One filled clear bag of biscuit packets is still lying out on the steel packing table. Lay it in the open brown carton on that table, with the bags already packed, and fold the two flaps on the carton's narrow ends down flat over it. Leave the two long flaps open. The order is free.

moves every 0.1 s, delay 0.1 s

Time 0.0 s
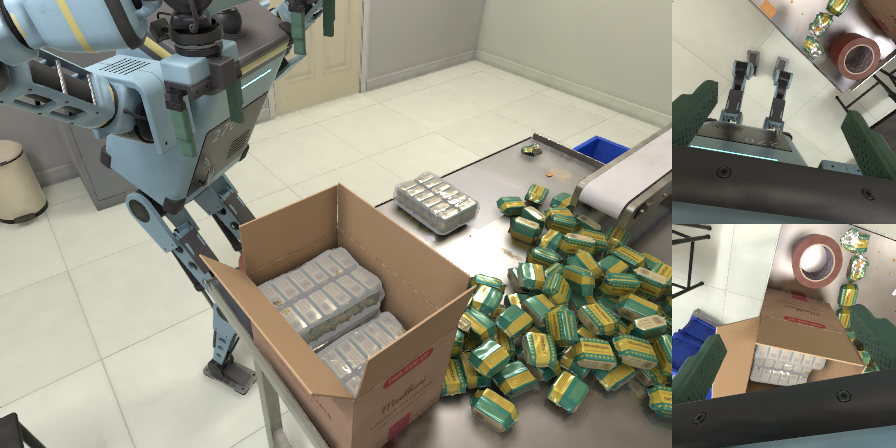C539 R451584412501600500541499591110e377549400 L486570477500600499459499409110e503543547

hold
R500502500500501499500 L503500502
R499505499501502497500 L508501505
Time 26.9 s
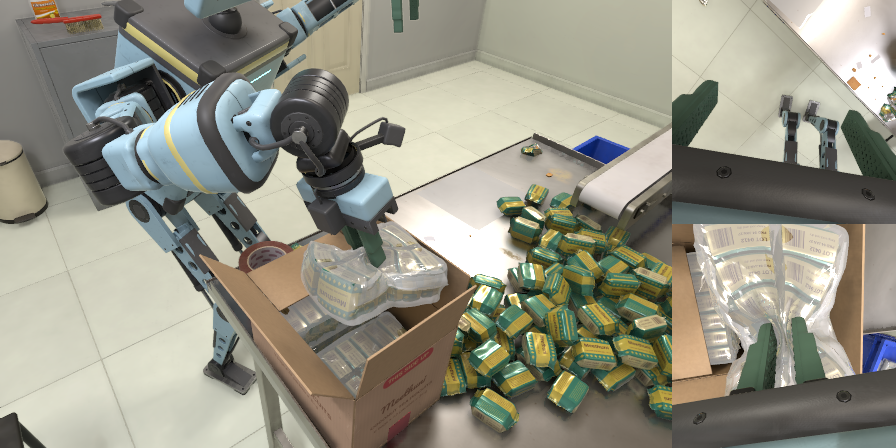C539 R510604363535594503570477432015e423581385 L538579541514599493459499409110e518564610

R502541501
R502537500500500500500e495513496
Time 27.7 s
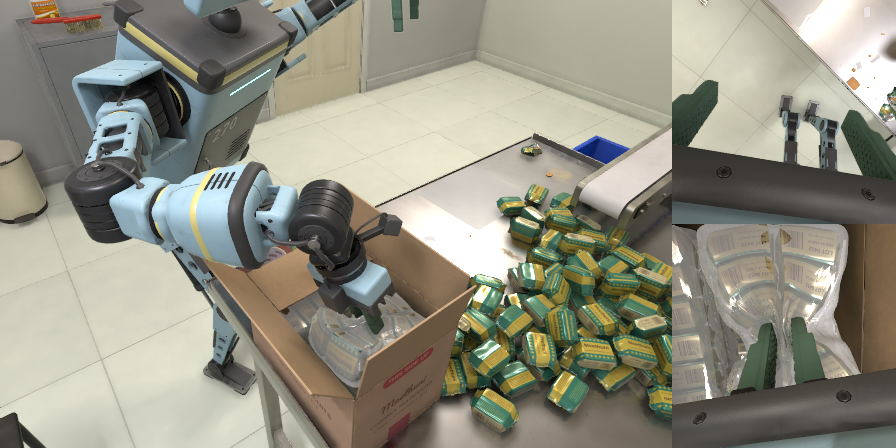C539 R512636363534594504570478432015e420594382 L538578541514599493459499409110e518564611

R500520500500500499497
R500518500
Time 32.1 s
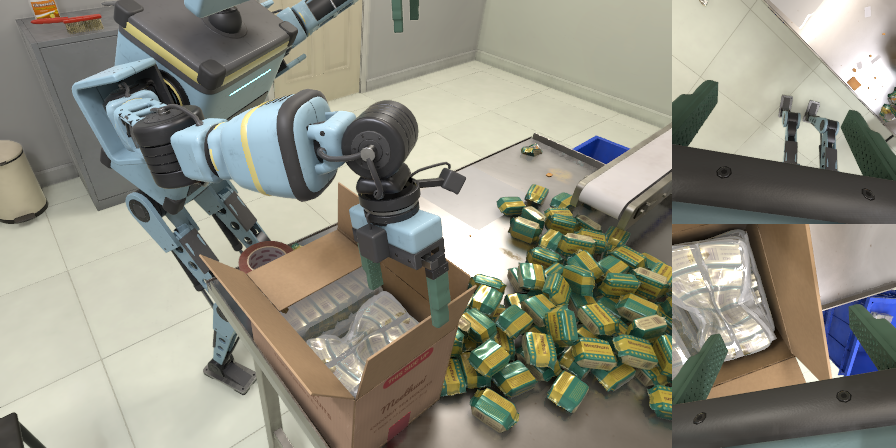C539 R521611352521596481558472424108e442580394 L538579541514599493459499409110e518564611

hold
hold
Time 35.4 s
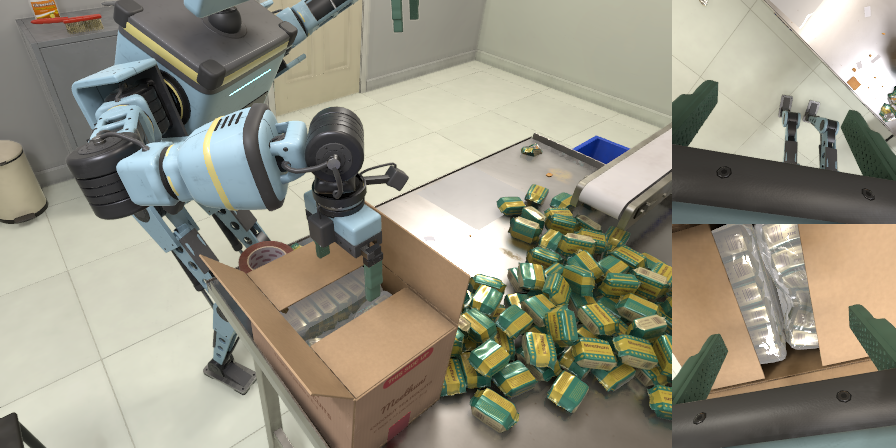C539 R502618375512599500561493421108e423585384 L538579541514599493459499409110e518564611

R500458497493501491500
R500469498495501493500
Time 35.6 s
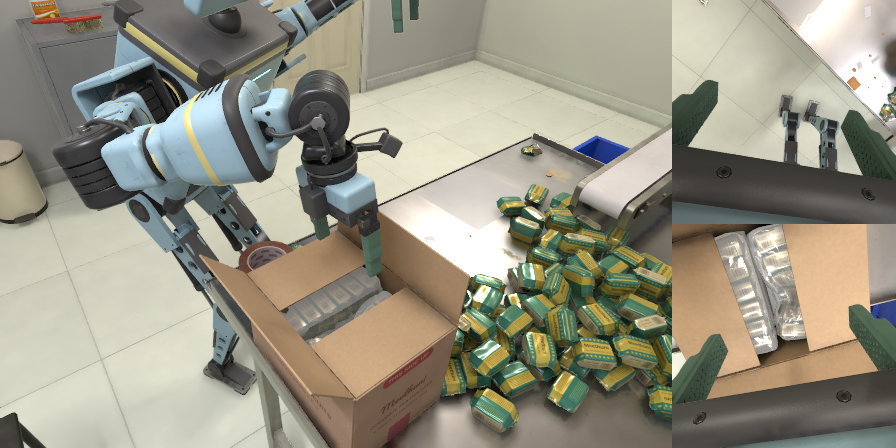C539 R502607374519598494560484421108e420581384 L538579541514599493459499409110e518564611

R500480499497501496500
R500492499498500498500
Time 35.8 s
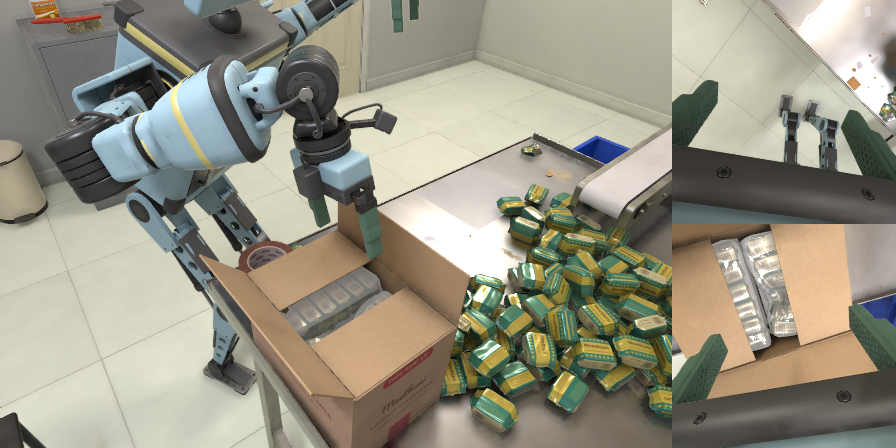C539 R502601374524597491558479422108e419579384 L538579541514599493459499409110e518564610

hold
R500500500500500500500
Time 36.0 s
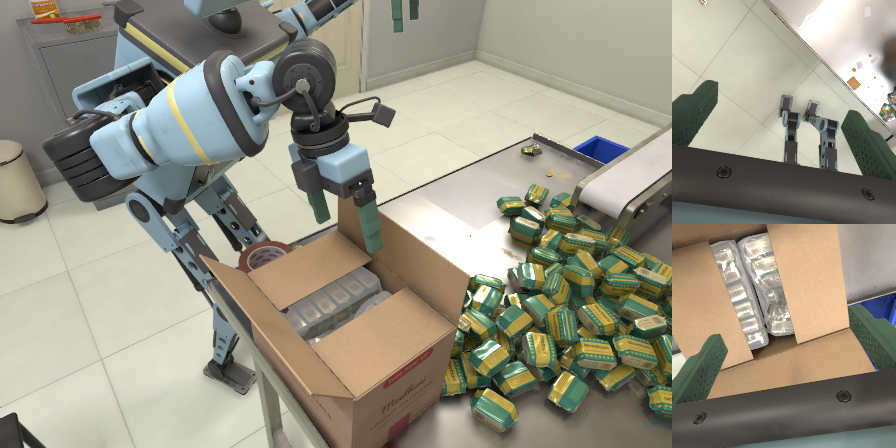C539 R502600374525596490558477422108e418578384 L538579541514599493459499409110e518564610

hold
hold
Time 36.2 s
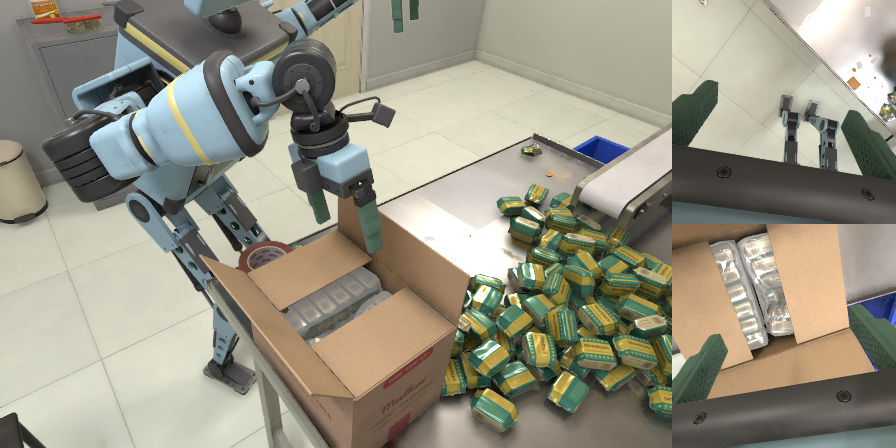C539 R502600374525596490558477422108e418578384 L538579541514599493459499409110e518564610

hold
hold
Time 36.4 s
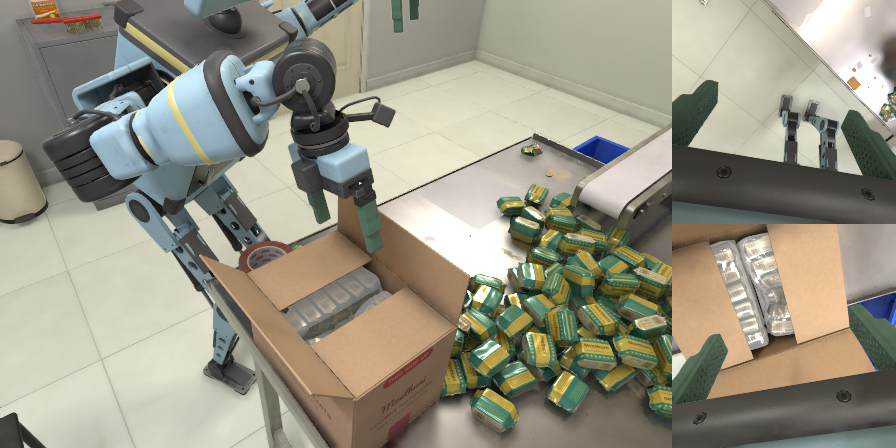C539 R502600374525596490558477422108e418578384 L538579541514599493459499409110e518564610

hold
hold
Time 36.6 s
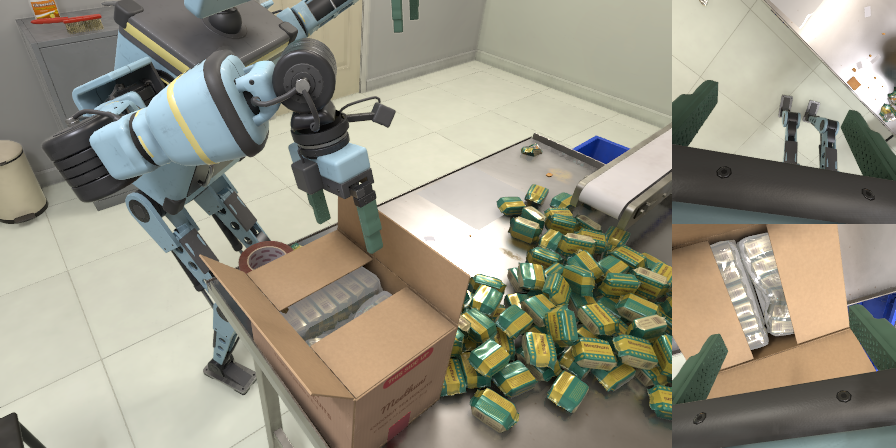C539 R502600374525596490558477422108e418578384 L538579541514599493459499409110e518564610

hold
hold
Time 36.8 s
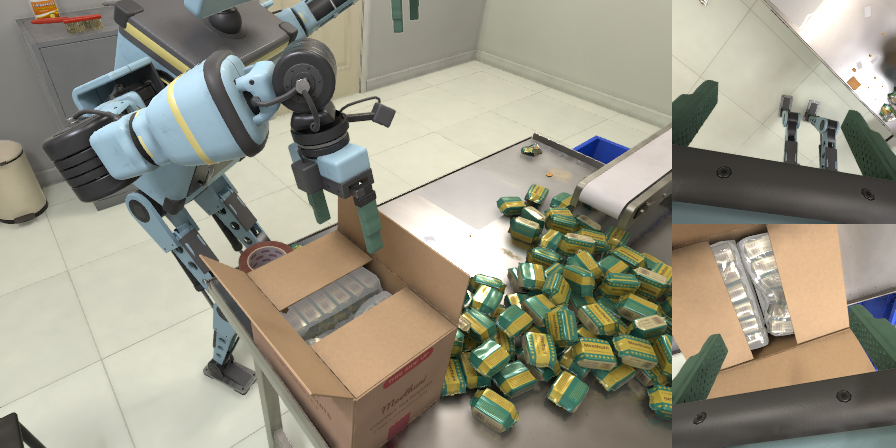C539 R502600374525596490558477422108e418578384 L538579541514599493459499409110e518564610

done
